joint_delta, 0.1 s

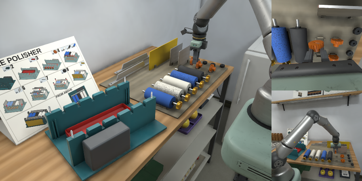R joints 43 46 4 90 -4 44 -44, 481 -376 905, 0 0 -100, 11 -99 0, 21. Torso joints 574. Base. Camera 35 725 1408, 53 -67 -52, -79 -61 0

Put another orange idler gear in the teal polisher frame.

R483461526523482520456480 B500500500
